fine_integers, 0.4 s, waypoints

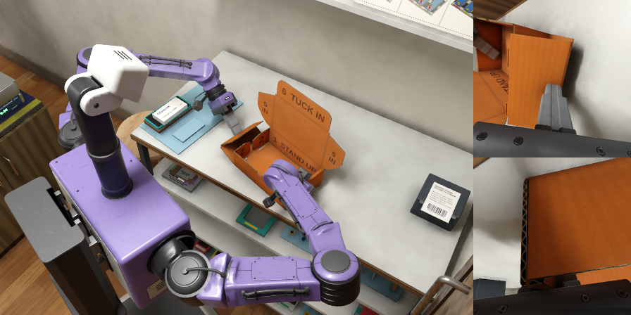R 543 -141 31, 61 3 -79, -4 100 0, 13. L 518 159 51, 2 -73 -69, -2 68 -73, 0. Base. Camera -122 -623 1131, 40 49 -77, 77 -63 0
54314,-14051,3085,-427,24829,213,1314,51811,15899,5072,-444,28718,-12413,0,0,0,0

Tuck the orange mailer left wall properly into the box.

54373,-14039,2902,-419,24778,228,776,51978,11368,6672,-494,29396,-10780,0,-2,-1,2
